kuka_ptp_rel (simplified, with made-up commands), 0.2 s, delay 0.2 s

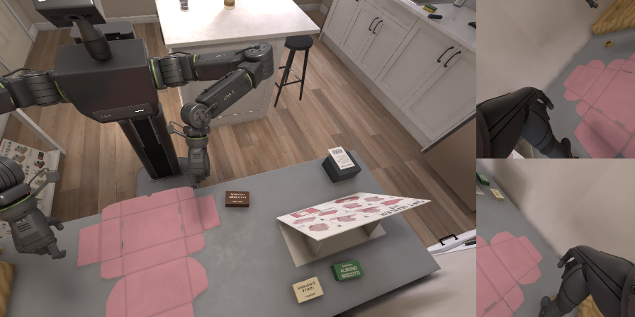R joints 120 46 -112 108 80 -58 54, 557 -147 1114, 2 2 -100, 98 22 2, 36, tips 13 6 96, 13 72 95, 5 37 63, -8 34 55, -18 33 50. L joints 130 66 -123 134 72 -60 61, 451 200 1079, 2 -1 -100, -98 22 -2, 36, tips 13 -6 96, 13 -72 95, 5 -37 63, -8 -34 56, -18 -33 51. Torso joints 741. Base. Camera 787 193 1689, -50 22 -84, 30 95 7

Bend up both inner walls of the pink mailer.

R: PTP_REL {A1 -2.31, A2 3.17, A3 -1.46, A4 -0.51, A5 4.27, A6 6.00, A7 -12.91}
R: GRIP(25.0)
R: SET_thumb({thumb_x 0.1, thumb_y 5.7, thumb_z 0.5})
R: SET_index({index_x 1.0, index_y -5.4, index_z -2.0})
R: SET_middle({middle_x -0.2, middle_y 0.4, middle_z -2.1})
R: SET_ring({ring_x 0.0, ring_y -0.1, ring_z -1.0})
L: PTP_REL {A1 -4.72, A2 0.81, A3 0.78, A4 -4.18, A5 4.34, A6 6.05, A7 -13.94}
L: GRIP(24.0)
L: SET_thumb({thumb_x 0.0, thumb_y -5.8, thumb_z 0.7})
L: SET_index({index_x 1.0, index_y 7.4, index_z -1.0})
L: SET_middle({middle_x -0.5, middle_y -0.4, middle_z -1.9})
L: SET_ring({ring_x -0.3, ring_y -0.4, ring_z -2.8})
L: SET_little({little_x 0.5, little_y 0.5, little_z -2.6})
SET_torso({t1 -1.0})
